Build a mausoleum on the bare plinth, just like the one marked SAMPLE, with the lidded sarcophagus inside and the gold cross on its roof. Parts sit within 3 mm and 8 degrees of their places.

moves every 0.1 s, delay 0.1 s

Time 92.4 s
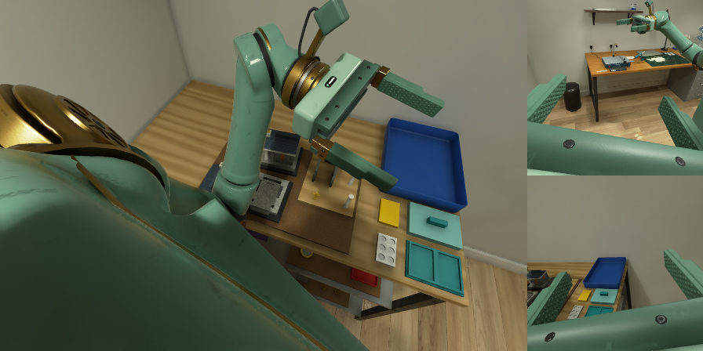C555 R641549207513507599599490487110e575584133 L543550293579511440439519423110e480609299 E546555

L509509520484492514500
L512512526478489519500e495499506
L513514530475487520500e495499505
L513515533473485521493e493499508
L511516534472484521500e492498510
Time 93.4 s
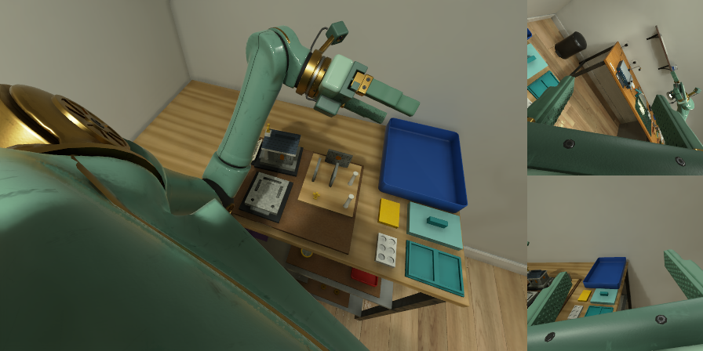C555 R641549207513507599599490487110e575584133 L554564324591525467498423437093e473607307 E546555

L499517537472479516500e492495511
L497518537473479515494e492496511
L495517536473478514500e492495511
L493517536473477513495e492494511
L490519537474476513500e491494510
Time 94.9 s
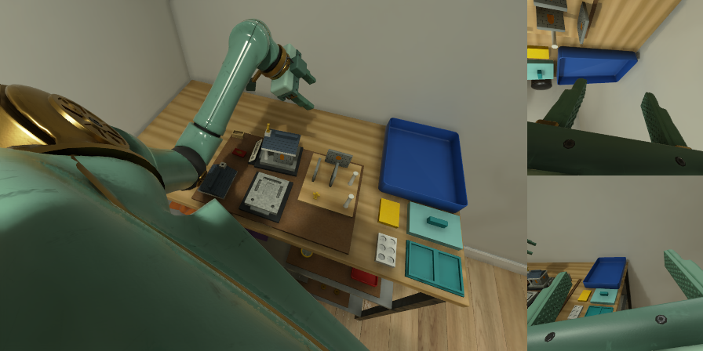C555 R641549207513507599599490487110e575584133 L530597384568570522504466594066e458599321 E546555

L458530528485466504500e493503496
L458532525487467504495e494504494
L459532522489469503500e495504494
L458534520491470502500e495505492
L459536518493471502500
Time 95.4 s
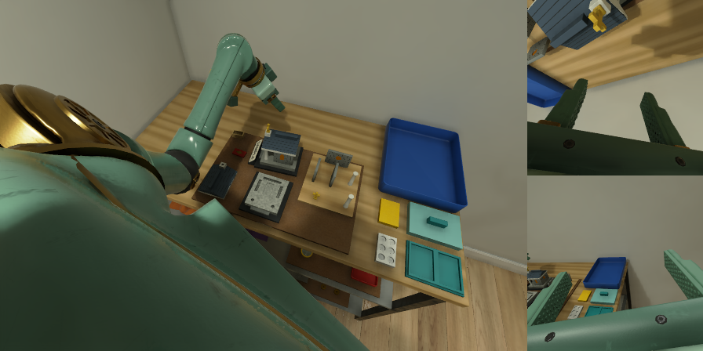C555 R641549207513507599599490487110e575584133 L507614399544582536447491585064e454601319 E546555

L460538515494472502500
L462539513496475501500
L463542512497476501500
L466543510498478501500
L471542507499482501500
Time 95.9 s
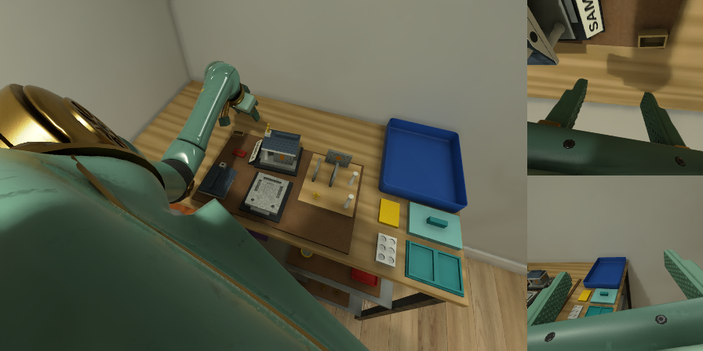C555 R641549207513507599599490487110e575584133 L485636408523587543412499548064e452603315 E546555

L477540505500486501500
L484534503500490500500
L490525502500494500500
L496514501
hold
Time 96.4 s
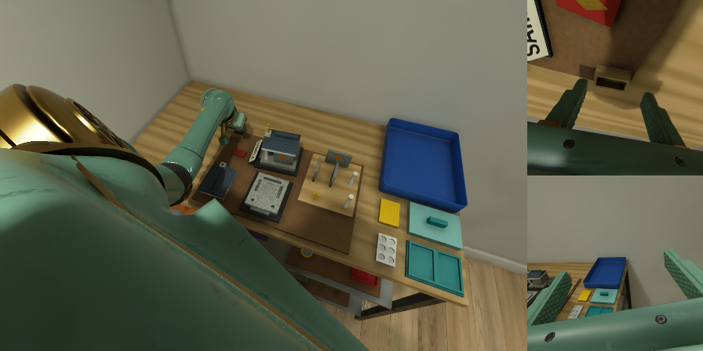C555 R641549207513507599599490487110e575584133 L474656411512588546403499525064e451604314 E546555

hold
L500499499
hold
L500500500
L504503503501499499500
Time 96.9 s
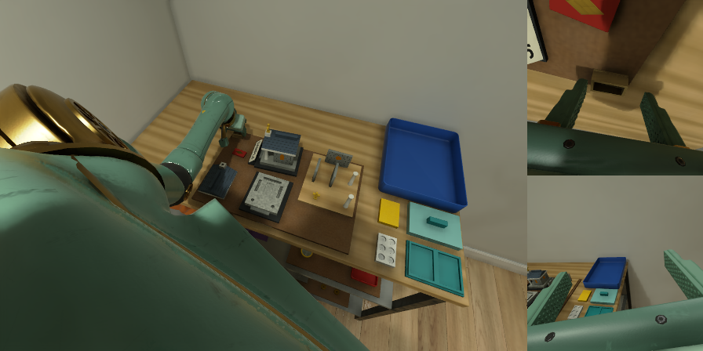C555 R641549207513507599599490487110e575584133 L474656411511588546403499525064e451604314 E546555

L507505506
L506505505501500499500
L504505504
L502505502
L500506500500500500471
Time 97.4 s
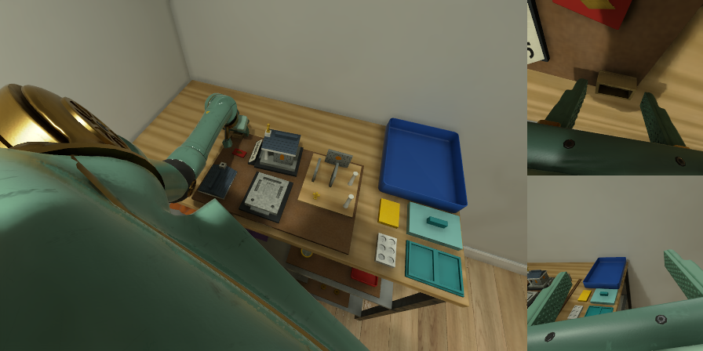C555 R641549207513507599599490487110e575584133 L476659413512587547403500525064e453603316 E546555

hold
hold
hold
L500499500
L500492500
L501482500500503500500
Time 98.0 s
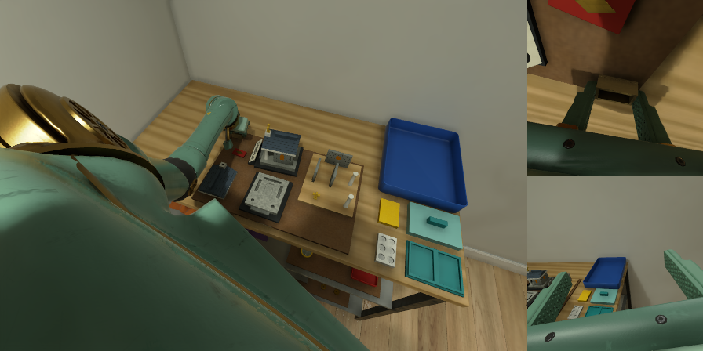C555 R641549207513507599599490487110e575584133 L476661413512587547403500525043e453603316 E546555

L501470499500508500500
L502461498500513500500
L506461490500517499500
L511465480500520499500
L516474469499524500500
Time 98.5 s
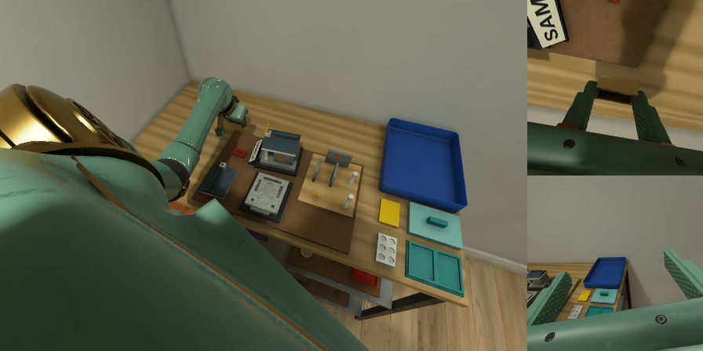C555 R641549207513507599599490487110e575584133 L478644411521587545409500542043e448603315 E546555

L519484460499527500500
L521491456500528500500
L521495455499529499500e488506484
L521497456499529499500e490504487
L520498457499528500500e489502489
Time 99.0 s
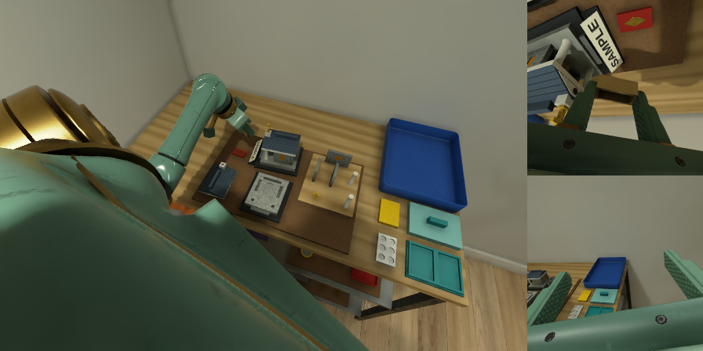C555 R641549207513507599599490487110e575584133 L488636389539587530440498580043e441606307 E546555

L520498455499529500500e489500491
L519498455499529499500e490500493
L519499453499529499500e491500494
L520501452499528500500e493500494
L518508457500525500500e498502493
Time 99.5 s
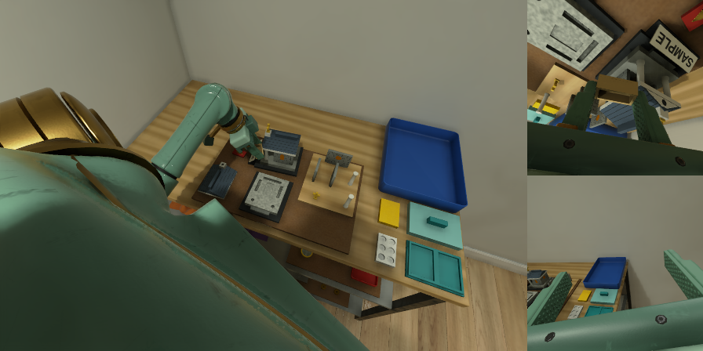C555 R641549207513507599599490487110e575584133 L499635365548588507490498600043e435607301 E546555

L514518463499522500500e502504490
L510527474499518500500e507506490
L505532486500515500500e509506492
L501528493500510500500e508504495
L500520497500506500500
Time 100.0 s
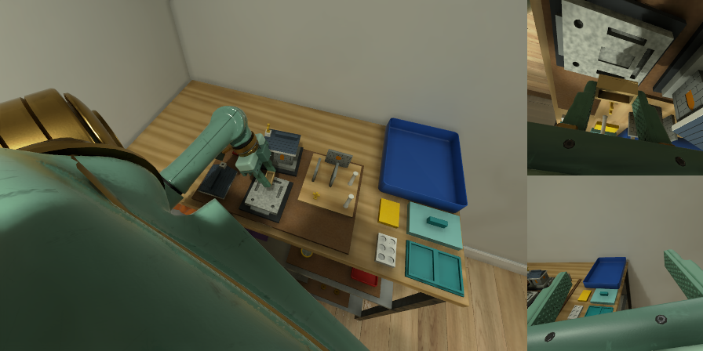C555 R641549207514507599599490487110e575584133 L506646348546588488529498596043e437609297 E546555

L500510499
L500503500
hold
hold
L499500500
L499502500
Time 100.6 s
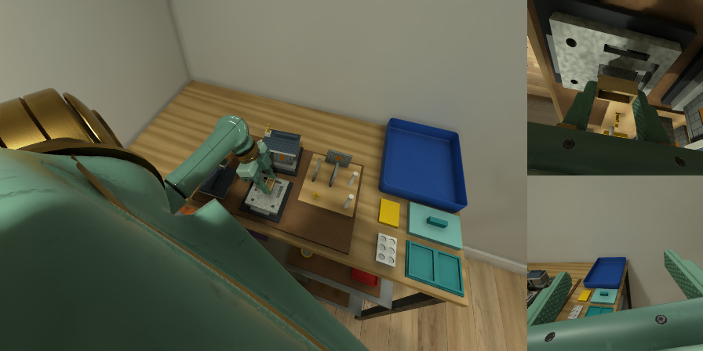C555 R641549207513507599599490487110e575584133 L506652347545588485534498594043e439610296 E546555

L499505499
L499505499
L499505500
L499504500
L499504500
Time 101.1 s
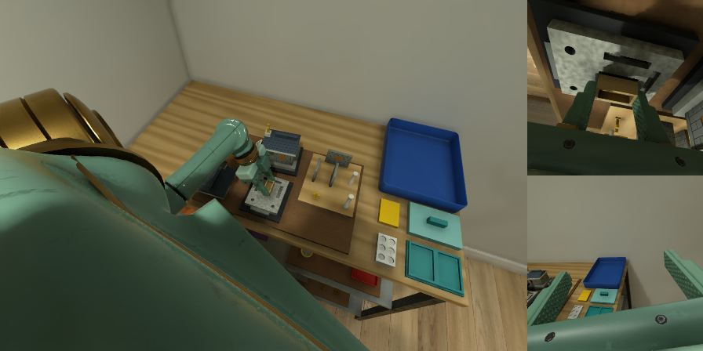C555 R641549207513507599599490487110e575584133 L505655347545588485534498594043e439610295 E546555

L499504500
L500502500
hold
hold
L500500500500500500515
L500500500500500500513
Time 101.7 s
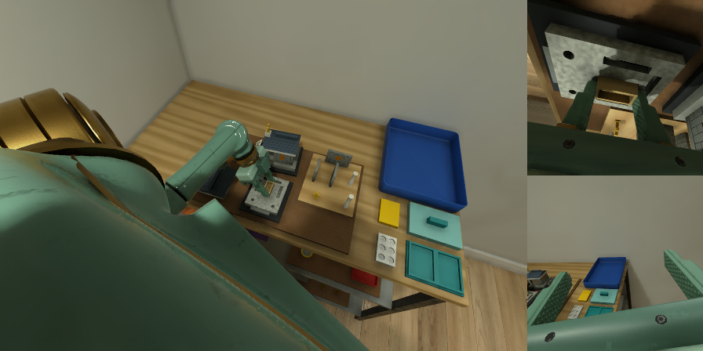C555 R641549207513507599599490487110e575584133 L505656347545588485534498594043e439610295 E546555

hold
L500500500
L500497500
L500490500500499500500
L498484504500496500500
L493485511500490500500e496499500
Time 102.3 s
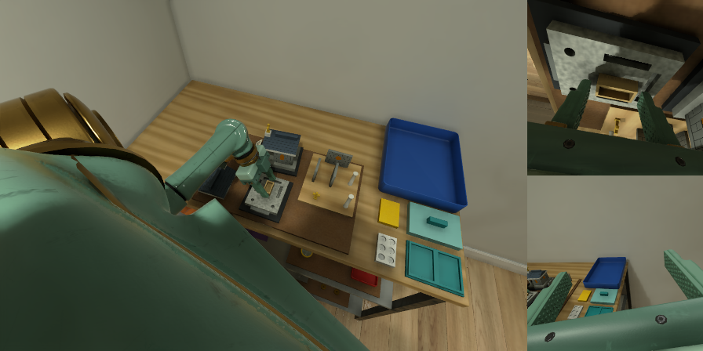C555 R641549207513507599599490487110e575584133 L505654347545588486534498594056e438610295 E546555

L489491520500483500500e498501497
L484497529500475500500e500502495
L481501533499469500505e503503493
L481503533499466501500e506503492
L481503533500465501500e508504492
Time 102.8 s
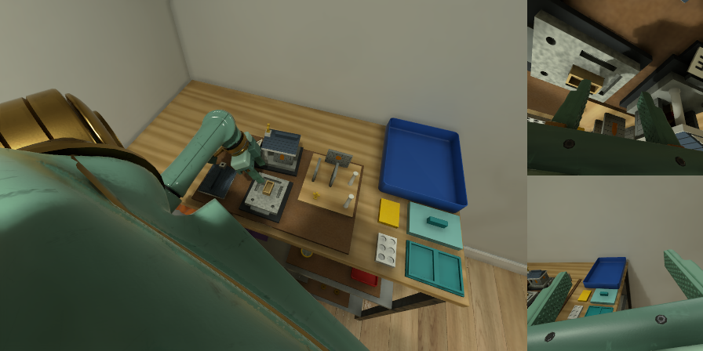C555 R641549207513507599599490487110e575584133 L499650359548588503496499600057e438610294 E546555

L481503532500465501500e511505493
L480503531500465501500e514505495
L479502532500464501500e517504498
L478503533500465501500e519503502
L479504532500469501503
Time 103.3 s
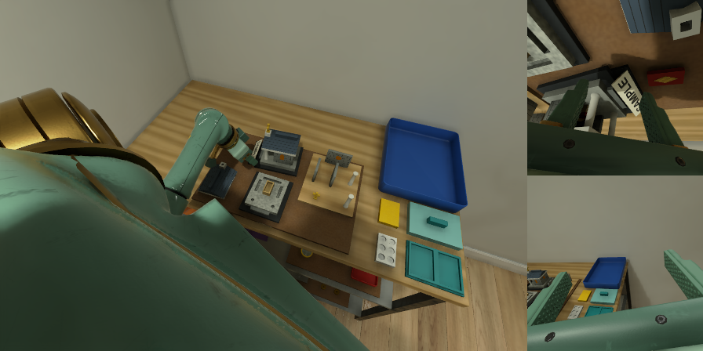C555 R641549207514507599599490487110e575584133 L487651377536588531434501575061e444612291 E546555

L481506527501474501500
L487510518501482501494
L493511509500489501500
L498507503
L500501501
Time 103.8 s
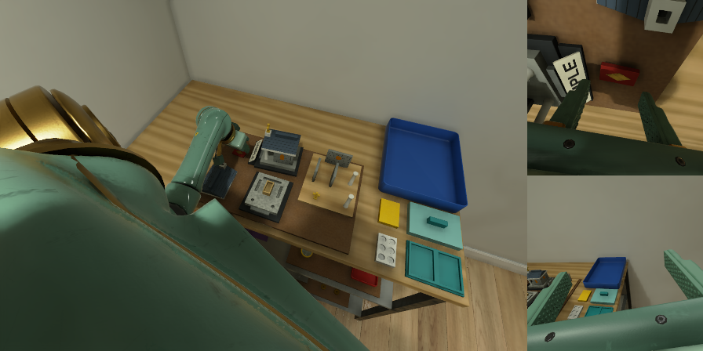C555 R641549207513507599599490487110e575584133 L479655390520588542409501542058e451612295 E546555

hold
hold
hold
hold
L500507500
L500514500501499500500
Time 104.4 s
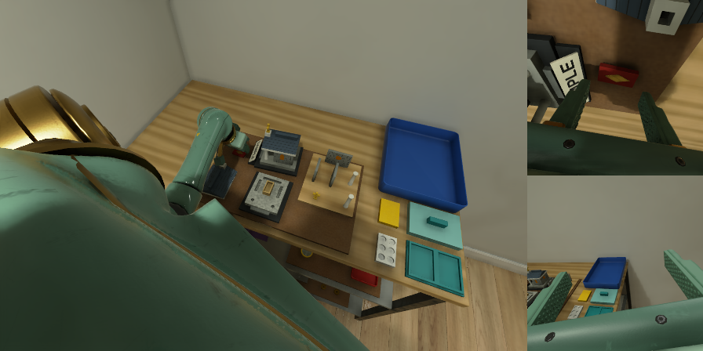C555 R641549207513507599599490487110e575584133 L479656390520588542409500542058e451612295 E546555

L500514500
L500511499500500500479
L500506500
hold
hold
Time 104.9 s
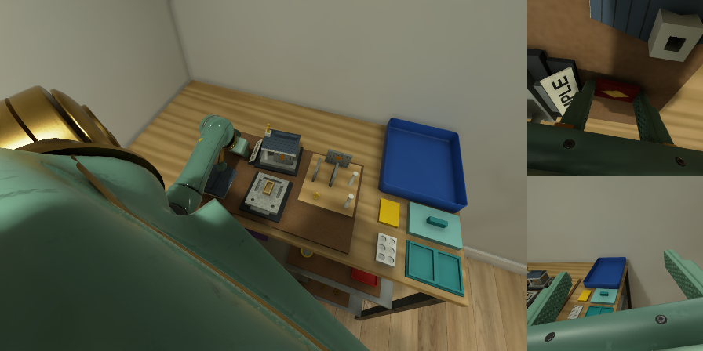C555 R641549207513507599599490487110e575584133 L479662390519588543409500541046e451612295 E546555

L500500500
L501493500500502500500
L502484498500505500500
L507478490500512500500
L513478481500520500500
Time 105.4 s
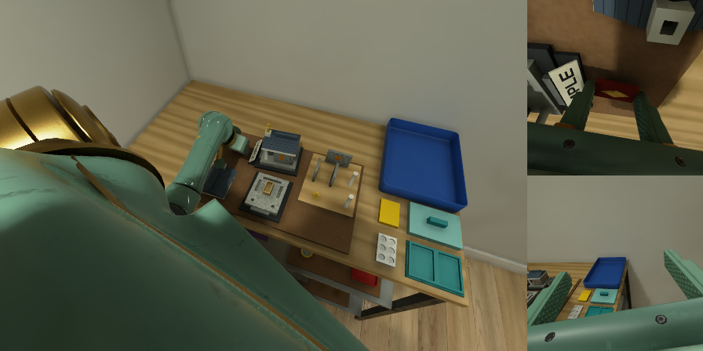C555 R641549207513507599599490487110e575584133 L480657389522588542411500546046e450612295 E546555

L516484476500525499500
L518490473499528499500
L518493473499529500500
L517495474500529500500e489498500
L517496473500529499500
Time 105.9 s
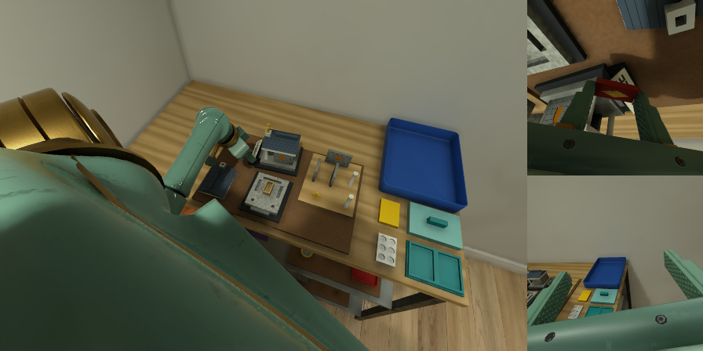C555 R641549207513507599599490487110e575584133 L489650375538588527444499583046e442612292 E546555

L517496473499529499500
L516495474499528500500
L515495473500529500500e494496507
L516495471500529500500e497496507
L517495470499528500500e497496508
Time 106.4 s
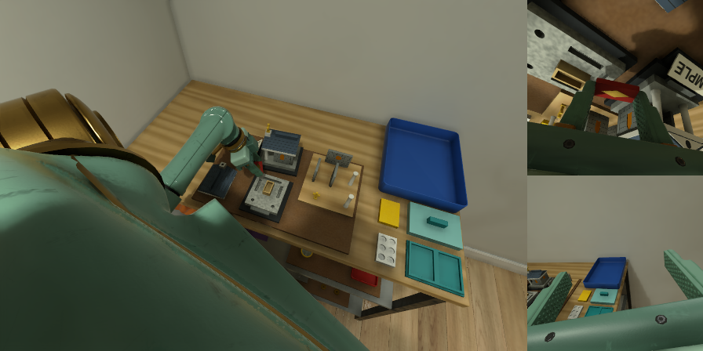C555 R641549207513507599599490487110e575584133 L498648360546589504496498600046e437610294 E546555

L515498472499524500500e499498507
L514501475499520500500e501500504
L509506484500514500500
L504510492500508500500
L502507496
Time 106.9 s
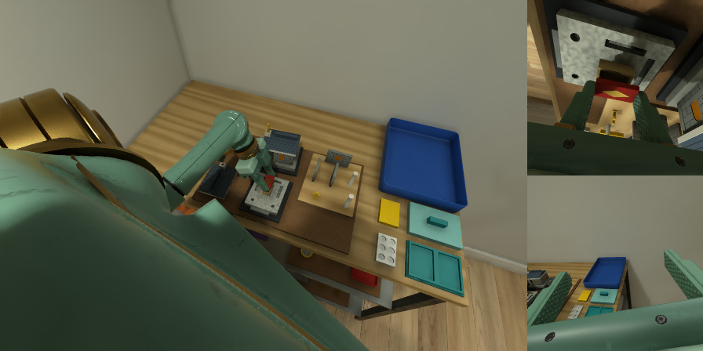C555 R641549207513507599599490487110e575584133 L505649348543589487533498595046e437609297 E546555

L500502499500501500500
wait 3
L499500500
hold
L499502500
L499504500
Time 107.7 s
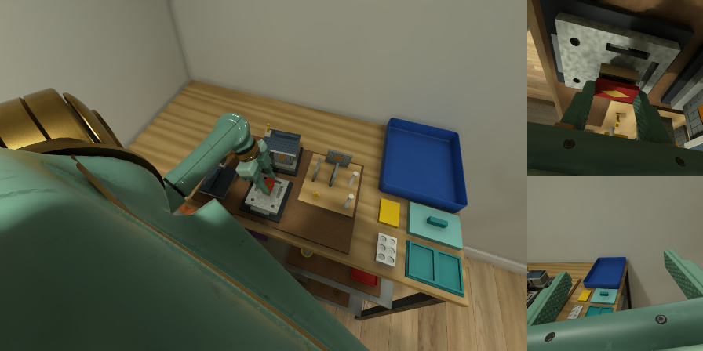C555 R641549207513507599599490487110e575584133 L505651347543589486534499594046e438609296 E546555

L500505500
L500504500
L500502500
hold
hold
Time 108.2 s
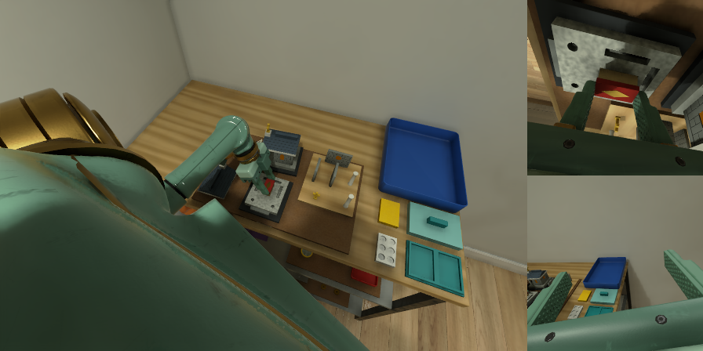C555 R641549207513507599599490487110e575584133 L505653347543589486534499594046e438610296 E546555

L500500500500500500515
L500500500500500500513
hold
hold
L500498500
L501492500501501500500
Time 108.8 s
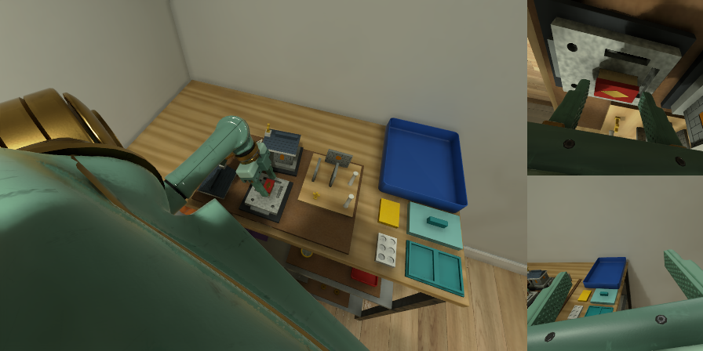C555 R641549207513507599599490487110e575584133 L505653347543589486534499594059e438610296 E546555

L503486502502504501500
L513485507506509503500e510497514
L524488512510514504511e522498519
L533493516514521506500e531497524
L538495519517526508522e536495526
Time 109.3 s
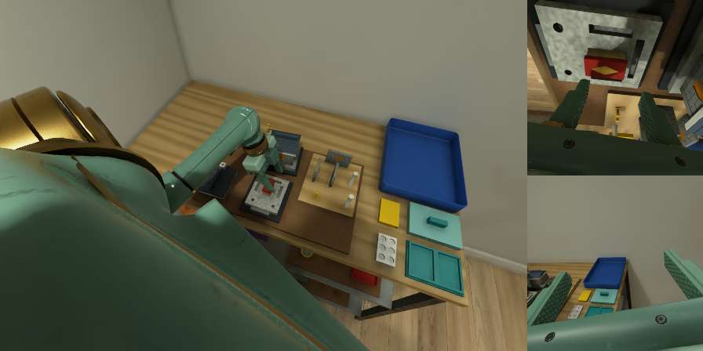C555 R641549207514507599599490487110e575584133 L511647350538592489546492588059e443609302 E546555

L538495519519527508500e536493523
L536495519520528508512e534491519
L534495518520528509500
L534495518521529509503
L535495519521529508500
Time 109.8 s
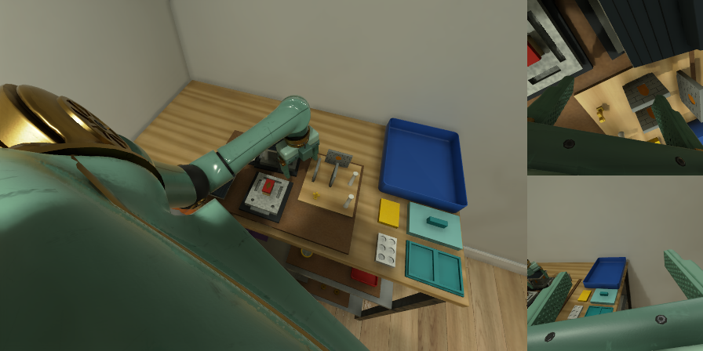C555 R641549207514507599599490487110e575584133 L531644361520598508585479548093e462604314 E546555

L536495519520529508500
L539494520520529508500
L541493520520528508500
L540494519518525507500
L536497516514520505500
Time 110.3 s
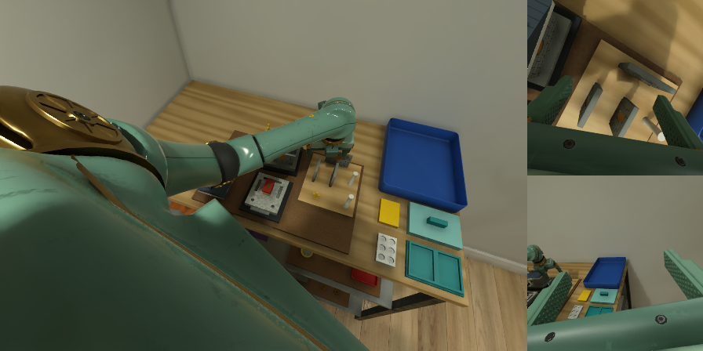C555 R641549207514507599599490487110e575584133 L552641372514592536599489489096e478596322 E546555

L524504511509513503500
L513509506506508501500
L505507501503504500500
L501502500
hold
